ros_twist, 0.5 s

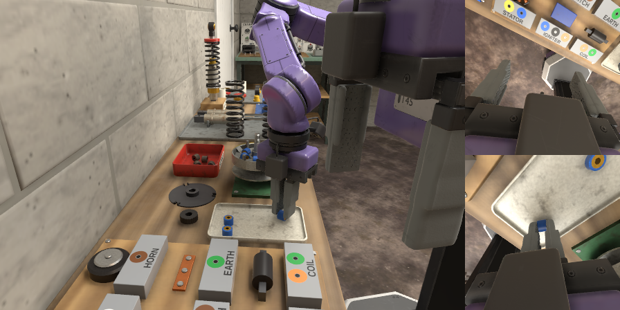R 407 20 29, 0 0 -100, 68 -73 0, 13. L 451 329 241, 0 1 -100, 0 -100 -1, 94. Base. Camera 592 517 352, -16 -91 -38, -98 18 -1

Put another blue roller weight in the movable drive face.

right_twist: {linear: {x: -0.006, y: -0.066, z: 0.093}, angular: {x: -0.07, y: 0.06, z: -0.78}}
right_gripper: {position: 0.009}
left_twist: {linear: {x: 0.000, y: 0.000, z: 0.000}, angular: {x: 0.00, y: 0.00, z: 0.00}}
left_gripper: {position: 0.094}
cmd_vel: {linear: {x: 0.000, y: 0.000}, angular: {z: 0.000}}
